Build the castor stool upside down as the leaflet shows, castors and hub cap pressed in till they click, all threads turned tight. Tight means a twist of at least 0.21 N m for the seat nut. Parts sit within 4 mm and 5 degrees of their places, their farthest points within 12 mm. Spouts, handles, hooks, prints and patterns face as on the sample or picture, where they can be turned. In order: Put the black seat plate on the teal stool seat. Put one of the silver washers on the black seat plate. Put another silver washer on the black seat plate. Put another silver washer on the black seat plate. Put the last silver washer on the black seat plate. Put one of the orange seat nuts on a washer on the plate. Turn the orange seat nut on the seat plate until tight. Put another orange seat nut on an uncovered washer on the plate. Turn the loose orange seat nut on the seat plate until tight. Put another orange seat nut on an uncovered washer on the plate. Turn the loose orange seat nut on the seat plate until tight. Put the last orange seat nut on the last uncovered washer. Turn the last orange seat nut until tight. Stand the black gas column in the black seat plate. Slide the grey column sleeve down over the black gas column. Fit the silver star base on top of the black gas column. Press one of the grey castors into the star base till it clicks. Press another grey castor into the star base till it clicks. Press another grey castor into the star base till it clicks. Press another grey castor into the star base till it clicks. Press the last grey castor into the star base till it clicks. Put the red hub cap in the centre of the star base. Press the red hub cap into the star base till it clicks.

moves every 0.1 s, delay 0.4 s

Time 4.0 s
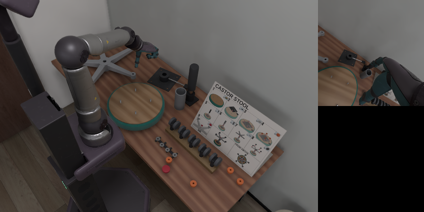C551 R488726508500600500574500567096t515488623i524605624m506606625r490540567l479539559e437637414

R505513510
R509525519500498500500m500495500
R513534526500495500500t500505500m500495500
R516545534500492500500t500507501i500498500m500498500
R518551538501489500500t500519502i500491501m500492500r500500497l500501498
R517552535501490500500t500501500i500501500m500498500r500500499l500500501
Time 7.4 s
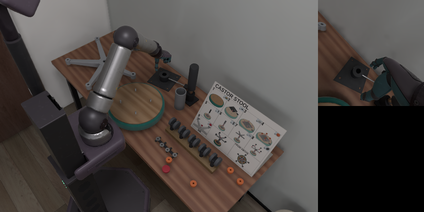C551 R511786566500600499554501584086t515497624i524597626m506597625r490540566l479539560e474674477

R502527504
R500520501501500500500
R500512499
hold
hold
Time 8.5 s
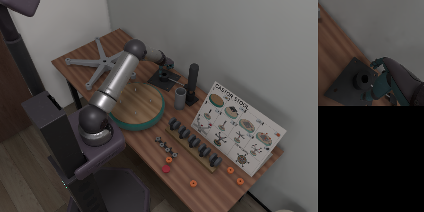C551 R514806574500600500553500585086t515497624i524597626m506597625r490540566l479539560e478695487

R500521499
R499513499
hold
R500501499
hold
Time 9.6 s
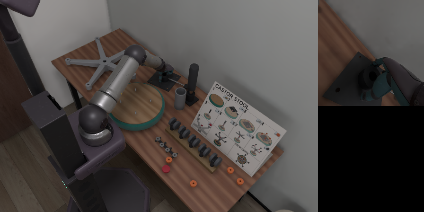C551 R514818574500600500553500585085t515497624i524597626m506597625r490540566l479539560e478704491

Rt500506500i500496500m500495500
Rt500505500i500497500m500495500
Rt500505500i500496500m500495500
Rt500500501i500496500m500495500
Rt500499500i500496500m501500500
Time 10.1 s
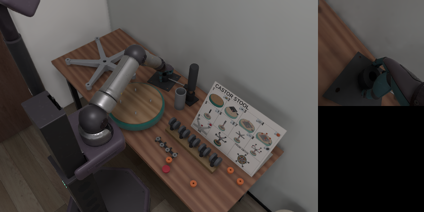C551 R514818574500600500553500585068t515507624i524590626m506588625r490540566l479539560e478704491

Ri500496500
Rt500499500i500496500
Rt500511500i500496500m500494499l500500499
Rt502534494i499485498m499483496r500501498l500500498
Rt505553483i498474495m499473492r500500497l501500497
Rt506556479i497470494m499471491r500500497
R499498499500500499500t507557477i497468493m499468490r500500497l501501497
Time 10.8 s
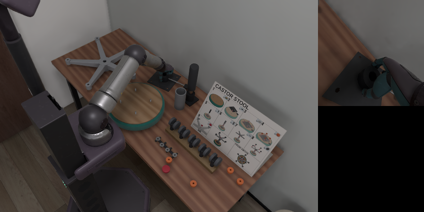C551 R514818574500600500553500585061t515508625i524584626m507584625r490540566l479539560e478704491

R499496500498500497500t508557476i497467492m499468489r500500497
R499493500497501495500r500500497l500500498
R499489500496501494500r500500497l500500498
R499482500496501493500e483491506
R499475500496500493500r500501497l500501498
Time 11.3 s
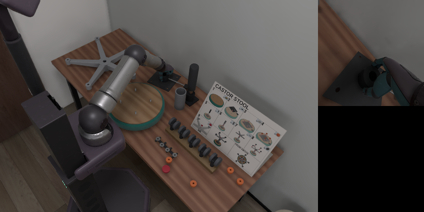C551 R514818574501600500553500585055t514512625i524583625m505582625r490540562l479540556e477704491

R499472501497500493500
R499471500497500494500t504556476i495466492m501472490l500501498
R499478500
Rr500501499l500501499
R500492499499500499500
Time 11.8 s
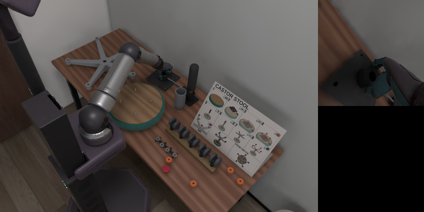C551 R514814574509599494553500585053t517513625i525583625m504579625r490540558l479540553e469700493

hold
Rt502556476r499502499
hold
R499494499
R499488499
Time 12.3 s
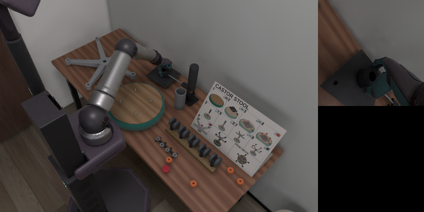C551 R514809574513599491553500585053t517513625i524583625m504579626r490542556l478542551e467697493

R496480498
R488469495
R477462492
R464461488
R453466485
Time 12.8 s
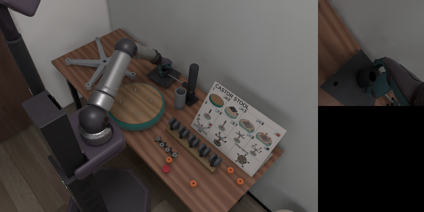C551 R514807574514599491553500585053t516513625i524583625m504579626r490543556l478542551e467696493

R446474482
R443480480499501499500
R444483477
R445484473
R450484465499501500500t503555476m502472488
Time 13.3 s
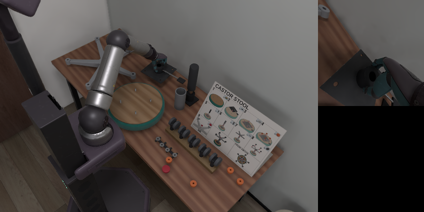C551 R501794570514599492553500585053t515513625i524583625m504579626r490543556l478542551e453680489

R456484458499501500500
R466485451499502500500
R475485445
R485485441
R493486438498501499500
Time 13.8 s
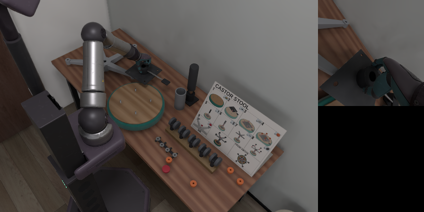C551 R478788559514599491554500584053t515513625i525583625m506579626r490543556l478542551e430670483

R499489437
R502493437t508555477m499471489
R503502439
R503511444e461522500
R502520458e462535511
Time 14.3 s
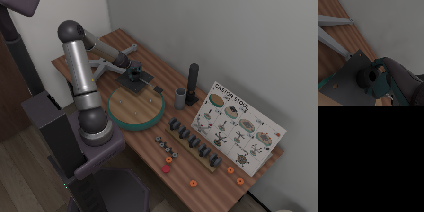C551 R470783532514598490555501583052t512514624i526583625m507580626r490543556l478542551e413662472

R501524473e469540518
R501523486e481535517
R501518493500501500500e490527513
R500510497e497515507
Rt508555476i495465491e500505502
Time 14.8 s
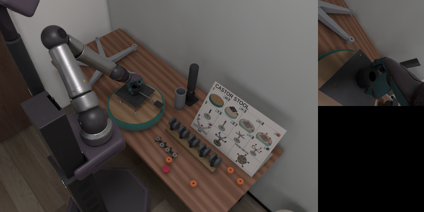C551 R472788512514598489555501583052t513514624i526583625m506579626r490543556l478542551e397671472

hold
hold
hold
R500496499
hold
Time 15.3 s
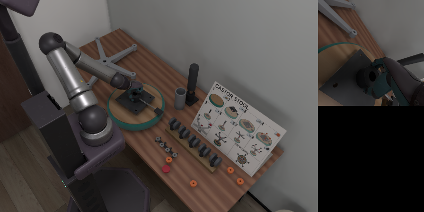C551 R472795510514598489556501583052t514514624i526583625m506579626r490543556l478542551e394679476

R500496499500501499500
R500496499500502498500
R499496500500503498500
R499495500500503498500
R499496499499502498500
hold
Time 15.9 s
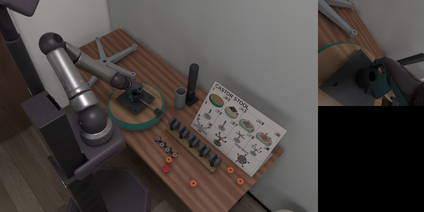C551 R472795510514598489557501582052t515514624i526583625m506579626r490543556l478542551e393679476

R500496498500501499500
hold
R500496499
R500497499500500500500
R500499499
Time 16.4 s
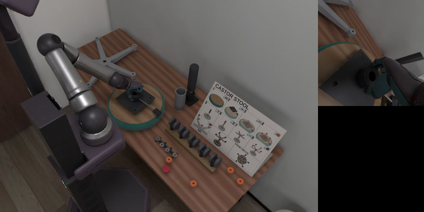C551 R472795510516598488559500581052t515514624i526583625m506579626r490543556l478542551e392679475

R500502498499499500500t508555476
R500504498499498499500
R500505498
R500505499
R500506499500500500500
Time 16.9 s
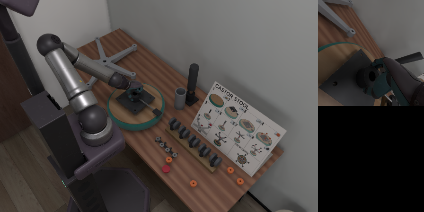C551 R472796510516598488559500581052t515514624i526583625m506579626r490543556l478542551e392680476

R500508499
R500510499t504555476i495464491m500473489
R499513498
R499514498t505556476i496469493
R499514498
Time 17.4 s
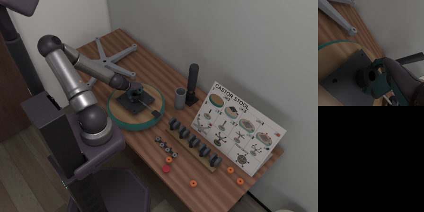C551 R472797510517598487558501581052t518513624i525583625m506578626r490543556l478542551e392682477

hold
hold
R499512498
hold
hold
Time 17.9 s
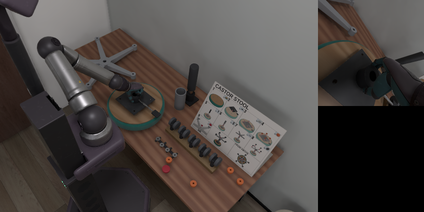C551 R472798510517598489559499581051t514513624i524582625m506576624r490543556l478542551e390685478

R499508498
R499504498
R500500498
R500496498
R500493498
R500491498
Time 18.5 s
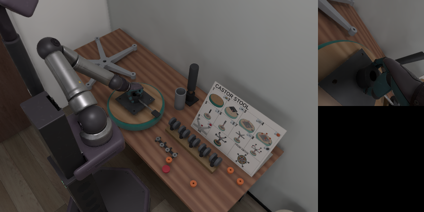C551 R472799510517598489559499581051t514513624i525582625m506576624r490543556l478542551e390685477

hold
hold
R500495499t504556476
hold
hold
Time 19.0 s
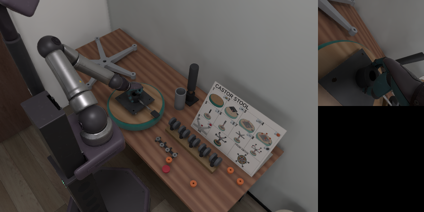C551 R472797510517598488558500581051t516513624i525582625m507576624r490543556l478542551e391682476

hold
R500497499500499500500
hold
R500497499500498499500
R500496499500498499500
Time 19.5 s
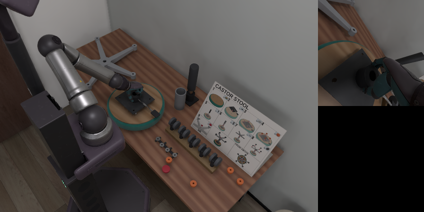C551 R472797510517598487558500581051t515513624i525582625m507576624r490543556l478542551e392681476

R500496498500497499500
R501497498500497499500
R501497498500497499500
R501497499500497499500
R500497499500497499500
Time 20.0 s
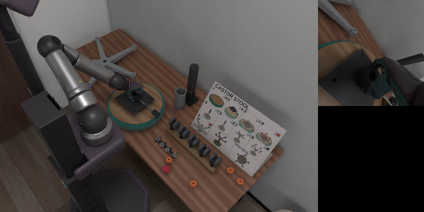C551 R472797510518598488556500583051t515513624i525582625m507576624r490543556l478542551e391682476

R500497499
R500497499501498499500t504556476
R500497499501498499500
hold
R500496499500499500500
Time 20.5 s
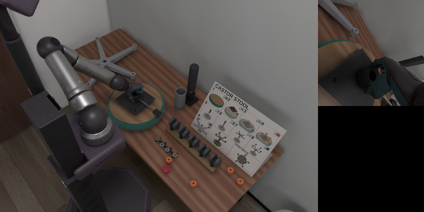C551 R473797510520597489552499585051t515513624i525582625m507576624r490543556l478542551e390685477

R500496499
hold
hold
hold
hold
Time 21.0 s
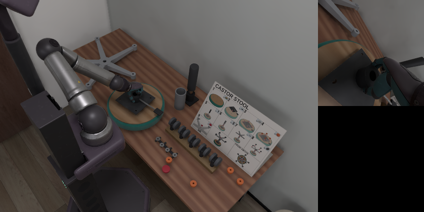C551 R473797510520597490551498586051t514513624i525582625m507576624r490543556l478542551e389686477

R499497499500501500500
R499498499
R499498499501502499500
R500499498
R500499498
R500499499
R500500499
